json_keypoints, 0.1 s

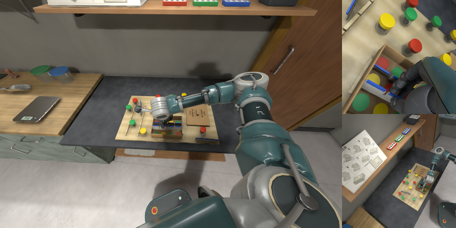R 463 -112 56, -23 9 -97, 86 -45 -25, 0, tips 15 40 124, 24 51 125, 5 53 125, -10 43 56, -22 42 51. Base. Head -21 52. Camera 124 -30 609, 57 -22 -79, -36 -93 0
{"arm": {"points": [490.5, -122.0, 172.7, 454.1, -107.1, 58.9, 471.3, -116.1, 54.0], "thumb": [14.6, 39.7, 123.9], "index": [24.4, 51.3, 125.3], "middle": [5.3, 52.9, 125.0], "ring": [-10.1, 43.4, 56.2], "little": [-22.1, 42.2, 50.9]}, "base": [0.0, 0.0, 0.000], "head": [-0.367, 0.906]}

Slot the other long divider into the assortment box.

{"arm": {"points": [477.8, -116.9, 174.6, 451.0, -106.6, 57.6, 469.0, -116.0, 54.4], "thumb": [17.7, 60.1, 115.4], "index": [21.2, 40.9, 120.8], "middle": [5.1, 43.6, 120.2], "ring": [-10.2, 43.6, 56.1], "little": [-21.7, 42.2, 50.8]}, "base": [-0.1, -0.2, 0.000]}
